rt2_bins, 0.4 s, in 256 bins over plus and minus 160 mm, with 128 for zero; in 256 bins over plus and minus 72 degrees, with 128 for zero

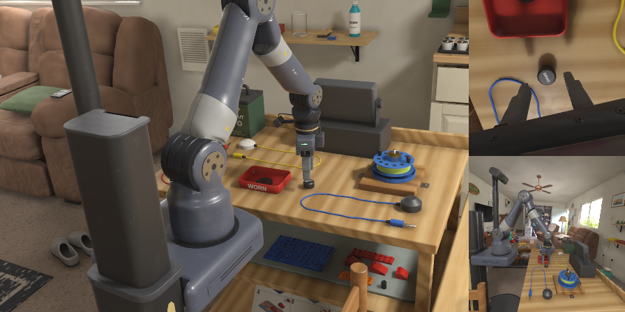R 461 -69 55, 0 0 -100, 95 32 0, 50. Base. Camera -747 -672 751, 74 52 -43, 54 -84 -9

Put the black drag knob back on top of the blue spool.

0 127 127 102 128 128 128 139 128 128 128
